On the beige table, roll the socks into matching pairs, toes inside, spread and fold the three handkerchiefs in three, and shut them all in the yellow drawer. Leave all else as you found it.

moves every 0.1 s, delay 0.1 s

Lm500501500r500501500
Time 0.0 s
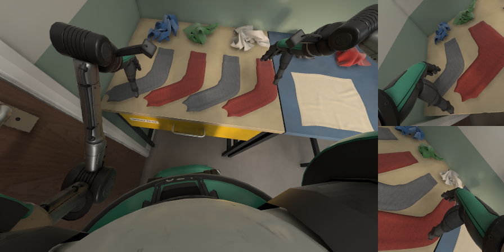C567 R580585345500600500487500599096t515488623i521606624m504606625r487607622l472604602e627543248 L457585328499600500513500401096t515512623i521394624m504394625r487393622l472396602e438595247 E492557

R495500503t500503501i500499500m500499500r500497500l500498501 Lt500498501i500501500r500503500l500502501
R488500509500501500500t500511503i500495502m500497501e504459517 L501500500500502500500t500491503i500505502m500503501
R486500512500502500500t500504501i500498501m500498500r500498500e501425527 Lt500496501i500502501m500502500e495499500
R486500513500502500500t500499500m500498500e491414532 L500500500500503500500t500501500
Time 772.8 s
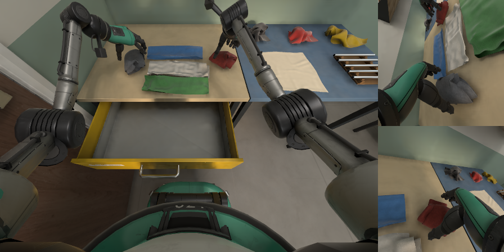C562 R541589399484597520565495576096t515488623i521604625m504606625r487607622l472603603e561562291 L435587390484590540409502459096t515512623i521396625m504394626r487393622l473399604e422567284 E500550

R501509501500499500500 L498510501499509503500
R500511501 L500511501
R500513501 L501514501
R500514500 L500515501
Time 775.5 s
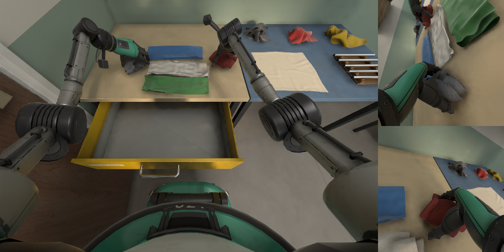C562 R541601400484597520564495577096t515488623i521604625m504606625r487607622l472603603e560565290 L434599391486590541404498471096t515512623i521395624m504394626r487393622l473399604e424565285 E500550

hold
Ll499497498
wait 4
Li501499500
hold
hold
Rt500503501i500499500m500497500r500497500l500499500 Lt500498501i500502501m500502500r500503500l499498499
hold
Rt500504501m500499500r500499500l500499501 Lt500495501i500501500m500501499r500501500l499500500
Rt500505501m500499500r500496500l500499501 Lt500498501i500503501m500499500r500503500l499501501
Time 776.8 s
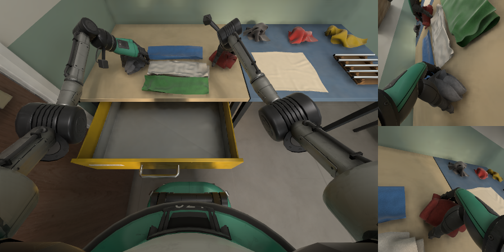C562 R541601400484597520564495577096t515490623i521599626m504604625r487604622l473600605e560565290 L434599391486590541404498471096t515511623i521396625m504396626r487396622l473398604e424565285 E500550

Rt500509502i500502499m500498500r500494500l500499501 Lt500494502i500503501m500502500r500506500l500503502
Rt500500501m500497500r500498500l499500500 Lt500491502i500504501m500503500
Rt500501500i500505499m500499500l500499500 Lt500489502i500506501m500504500
Ri500502498m500496500r500499500 Lt500491501m500503500r500502500
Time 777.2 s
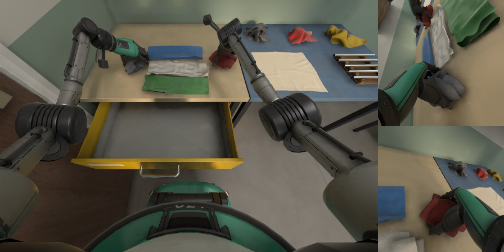C562 R541601400484597520564495577090t515495625i521597627m504602625r487601622l472600605e560565290 L434599391486590541404498471089t515502626i521399626m504398625r487401622l473403606e424565285 E500550

Rl501500500 Lt500494501i500506501m500504500r500503500l499500500
Rl500501500 Lt500495500i500506501l500501500
Rt500501500m500498500r500498500l500499501 Lm500503500r500503500
Rt500502500m500497500r500497500l500499501
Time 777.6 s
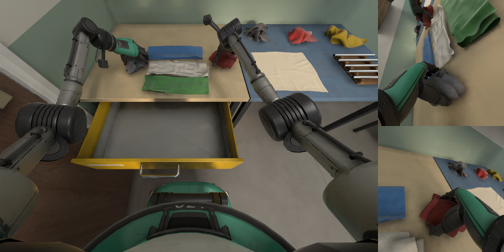C562 R541601400484597520564495577086t515496624i520595627m504599625r487599622l472600605e560565290 L434599391486590541404499471077t515494626i520403626m504402625r487404622l473406607e423565285 E500550

Rt500501500i501507498m500499500r500497500l500497501 Lt500498499i501505500m500502500r500502500l499499500
Rt500505501i501505499m500499501r500497500 Lt500498500i501506500m500502500r500502500
Rt500501500i501505498m500499500r500499500 Lt500497500i501506500m500502500r500502500l499499500
Ri500501499 Lt500499499i501505500m500503500r500504500l500501501
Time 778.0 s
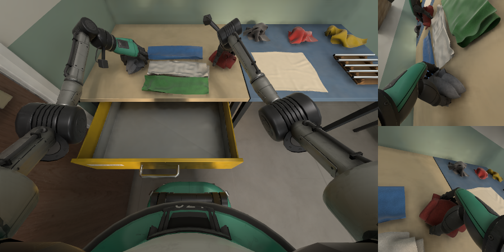C562 R541601400484597520564495577084t515499625i521599626m504597626r487596622l473594607e560565290 L434599391486590542404499471072t515492626i520406626m504404625r487406622l473406608e423565285 E500550

Ri500500499 Lt500502499i501503500m500502500
Ri500502499 Lt500504499r500503500l500502501
Ri500504498 Lt500502499i501504500m500502500r500504500l499503501
Lt500502500i501503500
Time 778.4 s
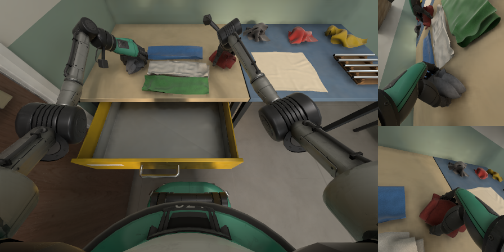C562 R541601400484597520564495577082t515498625i521595627m504596625r487596622l473593608e560565290 L434599391486590542404499471072t515494625i520407625m504406625r487410622l473409609e424565285 E500550

Rt500502500i500508498m500499500r500499500l499502499 Lm500502500r500503500
Rt500507501i500505499m500498500 Lt500501500i501503500m500502500r500503500l500501500
Rt500511501i500501500m500496500 Lr500502500
Rt500511501i500497501r500499500 Lr500501500
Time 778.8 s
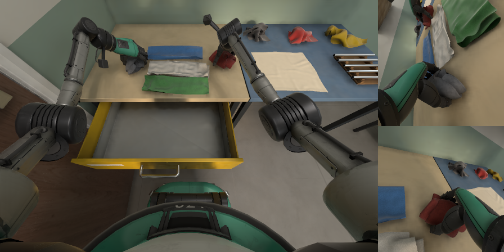C562 R541601400484597520564495577080t515502625i521600626m504594625r487595622l473592608e560565290 L434599391486590542404499471072t515495625i520408625m504409625r487414622l472412609e424565285 E500550

Ri500497501m500497500r500498500l499503499 Lt500502500i501501501m500499500r500496500l500496499
Rt500505499i500497500m500497500r500497500l499502499 Lt500504500i501499501m500498500r500493500l500494498
Ri500498500 Lt500504500l500494498
Rt500503499i500498499m500497500r500497500l500499501 Li501499500r500496500
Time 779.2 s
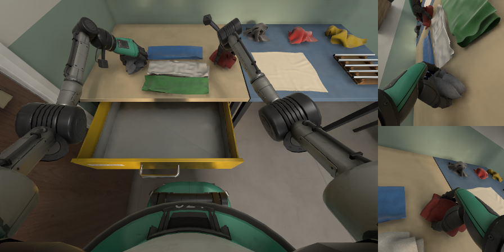C562 R541601400484597520564495577066t515512625i521595627m504590625r488593622l473592608e560565290 L434598391486590542404499471075t515497625i520408626m504408625r487409622l472408608e424565286 E500550

Rt500503499i500497499m500495500r500495500l500498501 Lm500501500r500501500l500501500
Rt500501500i500497499m500497500l500499500 Li501498500r500504500l500504502
R500499500t500495500i500498499m499500500r500499500l500499500 Lt500495500i500501500r500505500
Rt499490500i500498499m500504500r500502500l500502499 Lt500490500i500503500m500502500l500502501
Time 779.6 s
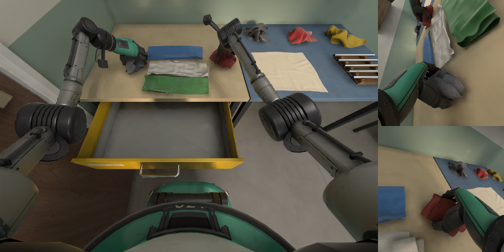C562 R541601400484597520564495577060t516514624i521591626m504586625r488588622l473589609e560565290 L434598391486590542404499471076t515499625i520407626m504408625r487410622l472408608e423565285 E500550

Rt499490500m500504500r500503500 Lt500488500i500505500m500503500
Rt500494500 L500502500t500490500i501506500m500505500r500503500l500503501
Rt501500500i500498500m500499500r500499500l499502500 Li501507500m500505500r500505500l500505500
Rt500504500i500497500r500493500l499498500 Lt500496500i501508500m500505500r500506500l500506500
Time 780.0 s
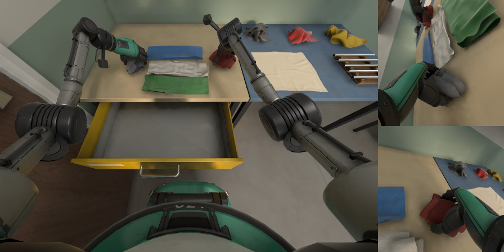C562 R541601400484597520564495577071t515504625i521590625m504590625r488591622l473589609e560565290 L434599391486590542404499471061t515487625i520410625m504412625r487413622l472411609e423565285 E500550

Rt500509500i500495500m500498500l499497500 Lt500499500m500504500r500506500l500505500
Rt500512500i500494501m500497500l500497500 Lm500504500r500505500l500504500
Rt500510500i500494501m500496500r500497500l500497500 Li501504500m500503500r500504500l500504500
Rt500508499i500494500m500495500r500496500l500496500 Lt500501500r500502500l500502500
